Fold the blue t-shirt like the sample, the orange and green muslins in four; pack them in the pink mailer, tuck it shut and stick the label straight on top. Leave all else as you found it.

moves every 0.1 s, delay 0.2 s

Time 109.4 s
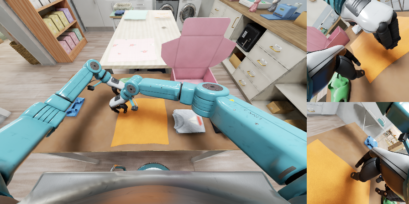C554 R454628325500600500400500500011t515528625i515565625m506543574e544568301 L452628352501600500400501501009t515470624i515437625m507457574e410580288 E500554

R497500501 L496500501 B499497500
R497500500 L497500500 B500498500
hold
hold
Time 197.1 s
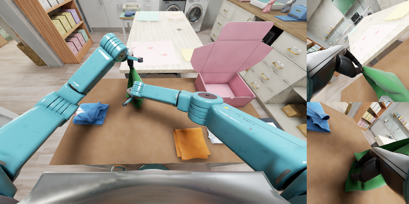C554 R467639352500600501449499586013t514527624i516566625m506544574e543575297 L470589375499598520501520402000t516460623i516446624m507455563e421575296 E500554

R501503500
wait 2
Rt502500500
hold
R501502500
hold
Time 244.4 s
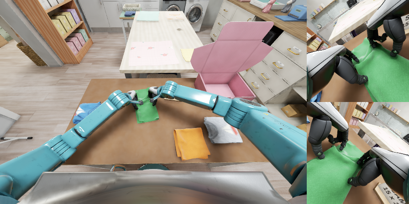C554 R497638352481598495462497592037t515511624i515582625m506543574e578580294 L474638346519598505511502401037t515489624i515418626m506456574e416601267 E500554

hold
R500500500
hold
hold
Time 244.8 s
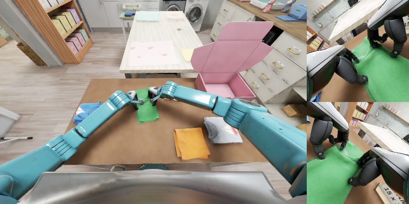C554 R497638352481598495461497592037t515511624i515582625m506543574e578580294 L474638346519598505513502401037t515489624i515418626m506456574e416602267 E500554

R499502500 L500501500
R499505500 L501503500
R499506500 L501504500
R499505500
R499505499t500501500 L500502500
L500503500
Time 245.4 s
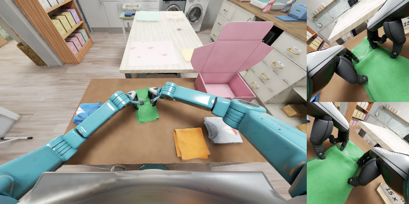C554 R497640352481598495461497592038t515510624i515582625m506543574e577581294 L474639346519598505513502401037t515489624i515418626m506456574e417602267 E500554

hold
Rt500502501i499501500 L500503500
hold
L500504500
Rt501503500
hold
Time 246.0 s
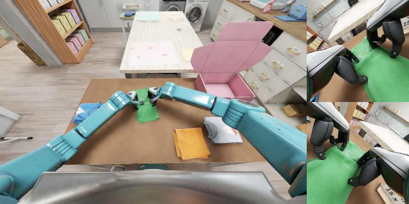C554 R497640352481598495461497592037t514511624i515582625m506543574e577581294 L474640346519598505513502401037t515489624i515418626m506456574e417602267 E500554

Ri501497500m500500499
Rt501507500i501493500m500500497 Lt500499501
R500504500t501508499i501491499
Rt501507500i500494500m500500497
Rt500506500m500500497
Ri500499500m500500497 L500504500501500500500
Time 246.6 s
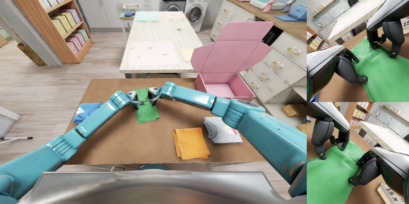C554 R497640352481598495461497592029t515515624i515574625m507543571e577581294 L474639346520598504513502401037t515489625i515418626m506456574e417602267 E500554

hold
Ri500499500
Rt500505500i500498500m500500501 Lt501498500i500502500
Rt500510499i500493499 Lt501496500i500504500
Rt500516497i501487497m500501499 Li500505500
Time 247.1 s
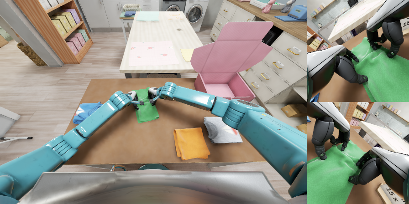C554 R497640352481598495461497592026t516517624i515572625m507543569e577581294 L474639346520598505513502401036t515489625i515419626m506456574e417602267 E500554

R500505500t501519496i502485496m500500497 Li499505500
Rt501515497i502487497 Li499506500
Rt500510498m500500497 Lt500496500i500506500
R500502501i500494499m500500497 L500503500t500495500i500507500
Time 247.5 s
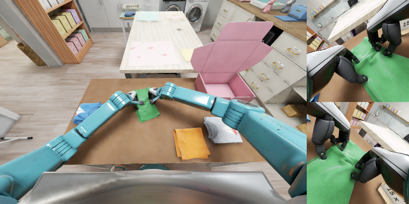C554 R497640352481598495461497592002t517534621i517558622m507544567e577581294 L474639346520598505513502401033t515488625i515424626m506456574e417602267 E500554

R500503501t499506499i500495499 Li500507500
Rt499506499i500494499m500501498 Lt500495500i500507500
R501504500t500507499i501494499 Lt500495500i500507500
Rt500508498i501493498 L500504501t500494500i501507500
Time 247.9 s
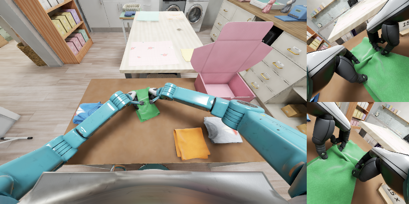C554 R496640352480598495461497592000t517538621i517554622m507544563e577581294 L474639346520598505513502401026t515485625i515433626m507456574e417602267 E500554

R501505501t500508498i501492498 Lt500494500i501507500
Rt500509497 Lt500493500i501507500
Ri501491497 Lt500493499i501507499
R501505500t500510497 Lt499492499i500507499
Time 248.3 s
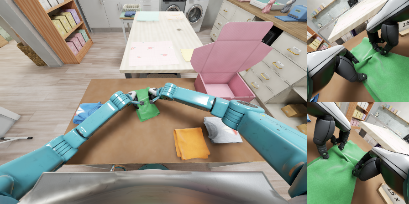C554 R496640352480598495461496592000t517538622i517554623m507545563e577581294 L474639346520598505513503401018t516481625i516441626m506456574e417602267 E500554

Lt499492499i500506499
Lt499494500
Rt500511497i501490497 Lt499495500i500504500
L499504500t499495500i500504500
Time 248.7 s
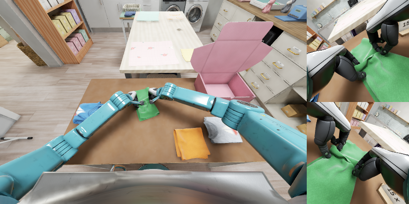C554 R496640352480598495461496592000t517538622i517554623m507545563e577581294 L474639346520598505513503401008t516475624i516448625m506456574e417602267 E500554

Ri502490496 Lt499493500
R501505500t500512496i502489496 Lt499493500i501505499
L499505501t499497500i500501500
L499505501t500490497i502508497
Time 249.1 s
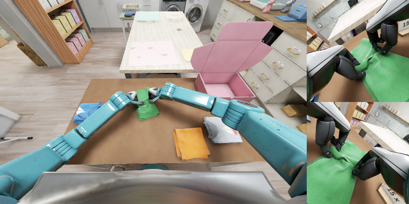C554 R496640352480598496461496592000t516538623i517554624m507545563e577581294 L474639346520598505513503401004t516472625i517451625m506456574e417602267 E500554

Lt500484495i502514494m500500497
R501505500t500513496 L499504500t501479493i503518491
Lm500500497
Ri502488495 L499504500i498513493m500500497
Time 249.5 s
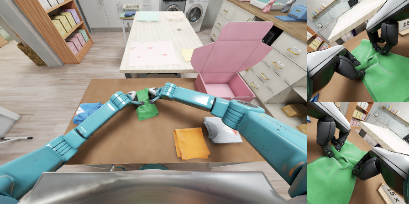C554 R496640352480598496461496592000t516538623i517554624m507545563e577581294 L474640346520598505513503401000t516470624i522456624m506456572e417602267 E500554

Li501516492m500500497
R501504500 L499504500t502482495m500500497
L499505500m500500497
R501505501 Lm500500497
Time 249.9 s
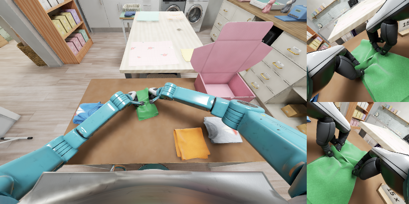C554 R496640352480598495461496592000t516538623i517554624m507545563e577581294 L475640346520598506513503401000t514468624i517454624m507456568e417602267 E500554

Lm500500497
Lm500500497
hold
Lm500499498
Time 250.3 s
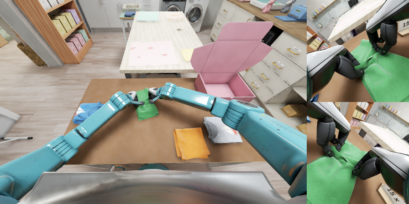C554 R496640352480598495461496592000t516538623i517554624m507545563e577581294 L475640346520598506513503401000t514468624i517453624m507456563e417602267 E500554

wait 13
R502502500 L498502500
R502499500 L498499500
R501494500 L498494501500501501500
R501488500i502487495 L499489500
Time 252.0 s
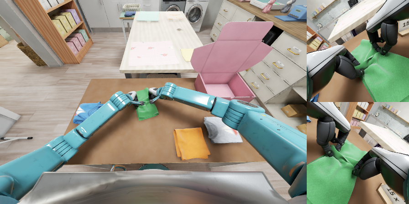C554 R497640352480598495461497592000t516538623i517554624m507545563e577581294 L474639346520598505513503401000t514468624i517453624m507455563e417602267 E500554

R501484500500499500500 L500485500500501500500
R501483499 L499484500500502500500
R501482500t501514495 L499483500
R501482500 L499483500500501500500
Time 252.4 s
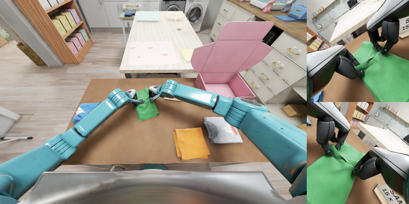C554 R497633352481598495460497592000t516538623i516554624m507545563e579579295 L474633346519598505510503401000t514468624i517453624m507455563e416601268 E500554

R501484499 L500484500500501500500
R501487499 L499487500
R500490500500499499500 L499490500500501501500
R500493500 L499493500
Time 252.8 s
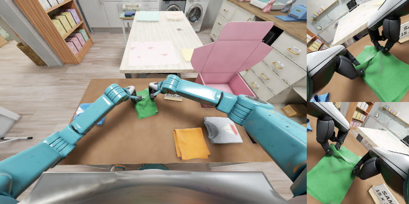C554 R497627351481598495460497592000t516538623i516554624m507545563e581576296 L474626346519598505509503400000t514468624i517453624m507455563e415599270 E500554

R500496500 L500497500500501500500
L500499500
hold
hold
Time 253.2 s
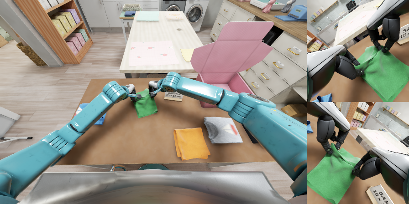C554 R498625351481598495460497591000t516538623i516554624m507545563e581575296 L473625346519598505508503400000t514468624i517453624m507455563e415599271 E500554

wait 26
R500496500500500501500 L500496500
R500492499501500501500 L500492500501500500500
R500487499502501501500 L500486499502501500500
R500483498503501501500e505493502 L500483498503501501500
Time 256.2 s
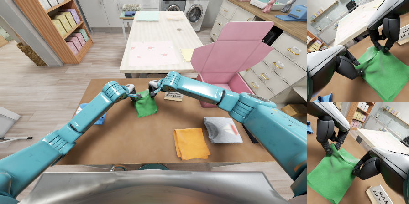C554 R497623351481598496460496591000t516538623i516554624m507545563e581575296 L474624346519598505508504400000t514468624i517453624m507455563e415598271 E500554

R499478497504501501500 L500479498504502501500
R500476496505501501500 L500477497505502501500
R500476496506501501500 L500475497505503501500
R501476495506502501500 L501475496506503501500e494494505
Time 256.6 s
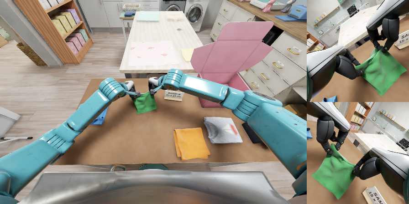C554 R497615350479598502461490592000t516538623i516554624m507545563e584573297 L473615345518598511506510401000t514468624i517453624m507455563e413597272 E500554

R501476494506503501500 L502476496506503501500e494494505
R502476493506503501500 L502476495507503501500
R503476491507503501500 L503476494507504501500
R504477490508504501500 L504477494507504501500
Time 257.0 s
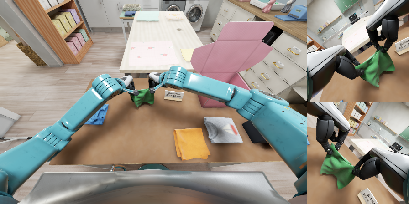C554 R498605348478597511465481592000t516538623i516554624m507545563e587571296 L474605344517597519501519402000t514468624i517453624m507455563e411595274 E500554

R504480490507504501500 L504479494507504501500
R504483491506503501500 L503482494507503501500
R503487493505503501500 L503487496505503501500
R502491495504502501500e502497500 L502491497503502501500
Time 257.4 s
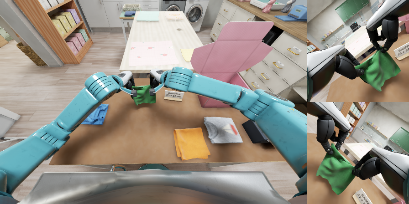C554 R500595344477594524471470591000t516539623i516554624m507545563e589571295 L476595341517594529495530405000t514468624i517453624m507455563e410594275 E500554

R501495498 L501496498502501501500
hold
L500500500
hold
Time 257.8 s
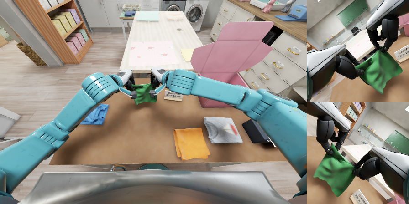C554 R500593344476594526472467590000t516539623i516554624m507545563e590570295 L476593341516594531493532406000t514468624i517453624m507455563e410593275 E500554

hold
hold
hold
hold
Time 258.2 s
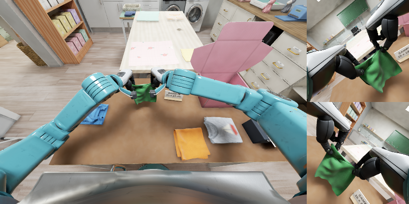C554 R500593344476594526472468590000t516539623i516554624m507545563e590570295 L476593341516594531493532406000t514468624i517453624m507455563e410593275 E500554

hold
hold
hold
hold
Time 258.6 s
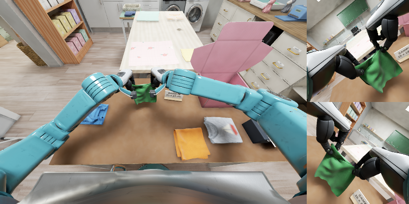C554 R500593344477594526472468590000t516539623i516554624m507545563e590570295 L476593341516594531493532406000t514468624i517453624m507455563e410593275 E500554

hold
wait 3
R500500496500501500500 L500500496
R500501491 L500501491
R500502485 L500502486500501500500
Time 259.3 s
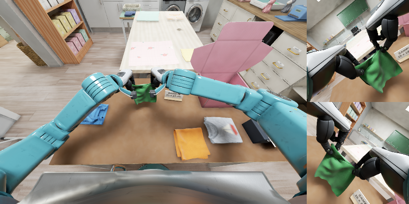C554 R500593343477594526472468590000t516539623i516554624m507545563e590571295 L476593340516594531493532406000t514468624i517453624m507455563e410593275 E500554

R500503482499501499500 L500503482499501499500
R500504479498501499500 L500504479498501499500
R500506477497501499500 L500507477497502500500
R500508476497502500500 L500508478497502500500e493502491
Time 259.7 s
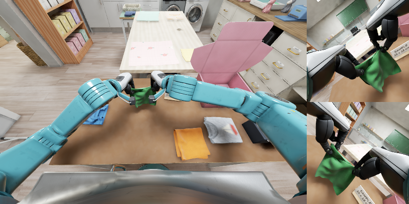C554 R500594336478594526473469591000t516539623i516554624m507545563e590573294 L476594333517594530493531405000t514468624i517453624m507455563e408595271 E500554

R499509477496502500500 L500509479496502500500
R499511479496502499500e497506498 L500510481496502500500
R500511480496502499500e497505498 L500511482495502500500
R500512480495502500500 L500512484495502500500
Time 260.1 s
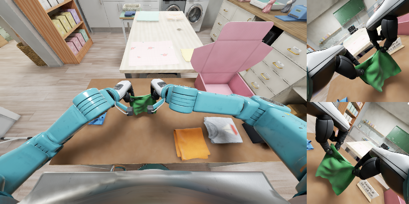C554 R500598326479595521476474593000t516539623i516554624m507545563e589576293 L476598324518595524490526404000t514468624i517453624m507455563e405596267 E500554

R500514480493502500500 L500515485494502500500
R500517481492503499500 L501517486492503499500
R500520483491503499500 L501519487491503499500
R500519487492503500500 L500519492492503500500
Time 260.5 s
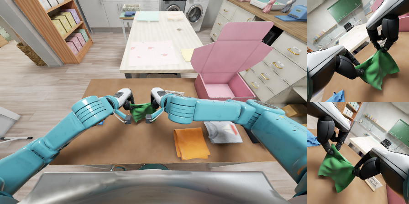C554 R500605316480597512479484597000t516538623i516554624m507545563e587580291 L476605316520597513486516402000t514468624i517453624m507455563e404598262 E500554

R500518493492502500500 L500518497492502500500
R500515505493501500500 L500515506492501500500
R500513516493500500500 L500513515493500500500
R500511523494500500500e502493505 L499511523494500500500
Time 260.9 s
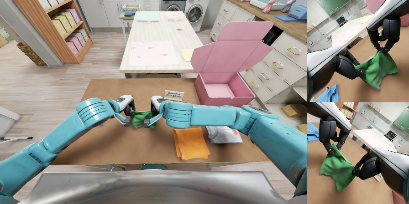C554 R500612315480598503482494598000t516538623i516554624m507545563e586583289 L476612315520598503484506402000t514468624i517453624m507455563e403598261 E500554

R500510527495500500500 L499510527495500500500
R500511527496500500500 L500510527496500500500
R500511525497500500500 L500511525497500500500
R500511523497500500500 L499512523498500500500
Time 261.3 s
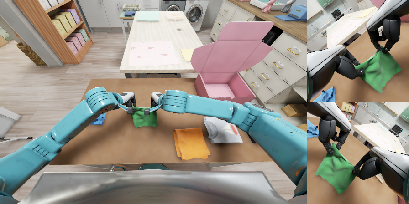C554 R500617325481598495482502598000t516538623i516554624m507545563e586581291 L476616325520598495484498401000t514468624i517453624m507455563e406597266 E500554

R500511522 L500511522498500499500
R501512522498500500500 L500512522498500499500
R501512522498500500500 L500513522498500500500
R500513521 L500513521
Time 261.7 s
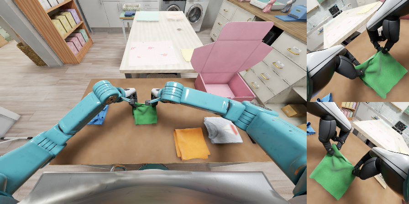C554 R500622334481598491482506598000t516538623i516554624m507545563e584581292 L476622335520597491484494402000t514468624i517453624m507455563e409596270 E500554

R500514520499500500500 L499514520499500500500
R500515519 L499515519
R500515518 L500515518
R500515517500500501500e494499503 L500515516500500500500
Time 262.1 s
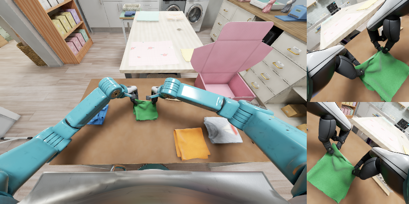C554 R500628343481598488481508598000t516538623i516554624m507545563e581581293 L476628343520597489483492402000t514468624i517453624m507455563e412596274 E500554

R500514514 L500513514
R500510511500500500500 L500510511
R500507507 L500507507500500500500
R500504503 L500504503
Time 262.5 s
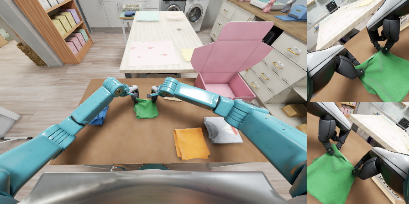C554 R500633349481597488481508598000t516538623i516554624m507545563e578581294 L476633350520597489483492402000t514468624i517453624m507455563e415595276 E500554

R500502501500501500500
R500500500
hold
hold
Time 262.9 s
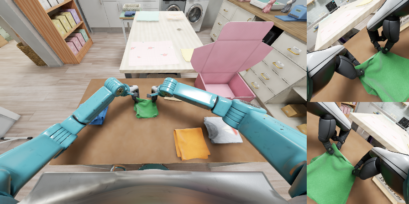C554 R500634349481597488482508598000t516538623i516554624m507545563e577581294 L476634350520597489483492402000t514468624i517453624m507455563e416596276 E500554

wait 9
R500501502499500500500 L500502503499500500500
R500503505498499500500 L500503505498499500500
R500503506497499500500 L500503506497499500500
R500503506497500500500 L500503506497500500500
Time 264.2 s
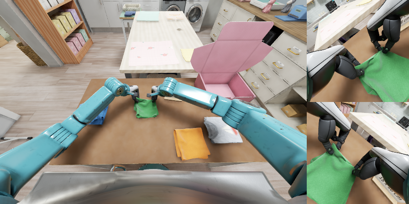C554 R500635351481597486481510598000t516538623i516554624m507545563e577581294 L476635351521597487484490402000t514468624i517453624m507455563e417595277 E500554

R500503506497500500500 L500503506497500500500
R500504506 L500504505497500500500
R500504506498500501500 L499504506498500501500
R500503505497500500500 L499503505498500501500
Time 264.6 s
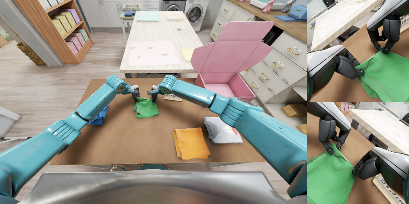C554 R500636353481596482481514597000t516538623i516554624m507545563e574580295 L476636354520596482484486402000t514468624i517453624m507455563e419594279 E500554

R500501503498500500500 L500502503
R500500502
hold
hold
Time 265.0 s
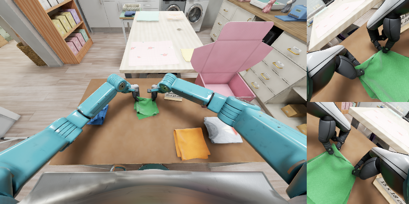C554 R500637354480596480481516597000t516538623i516554624m507545563e573579296 L476637355520596481484484403000t514468624i517453624m507455563e420593281 E500554

hold
Rt501512496i502489496 Lt502484495i502513494m500500501
Rt500501499i500500499m500501503 Lt502494498i500498499m500501505
Rt499489501i499513501m500497506 Lt501505500i497480502m500501509
Rt499484501i498517501m500499506 Lt500510500i496476501m500499508
Rt499484501i499517501 Lt500513501i497477501m500500506
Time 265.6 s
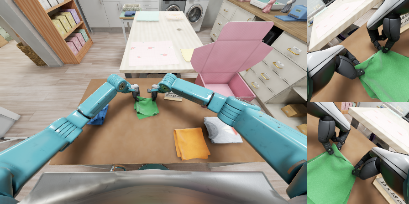C554 R500637354480596480481516597003t515534624i516559625m507543567e573579296 L476637355520596481484484403004t515468624i517444625m507456569e420593281 E500554

Rt500491500i500509500m500500503 Lt500507501i499489500m500501503
Rt500497500i500503500m500500502 Li500497500m500501502
Rm499500505
Ri500499500
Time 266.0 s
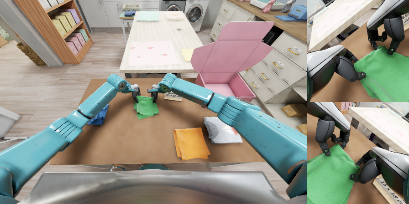C554 R500637354480596480481516597021t515522624i515572625m507543571e573579296 L476637355520596481484484403021t515478625i515428626m507457574e420593281 E500554

Rm500500502
Ri500499500m500500501
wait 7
R500498502 L500498502
R500496505 L500496504499500499500
R500493508 L500492507
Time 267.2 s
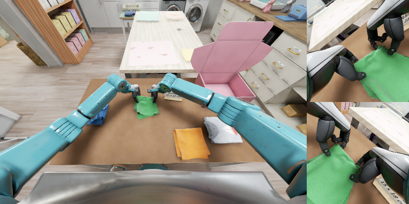C554 R500637354480596480481516597020t515522624i515572625m506543574e573579296 L476637355520596481484484403021t515478625i515428626m507456574e420593281 E500554

R500491510 L499490508
R501488510 L499487508e499491508
R502485510501500500500 L498484508501500500500
R502483508504500500500 L497483508503500500500
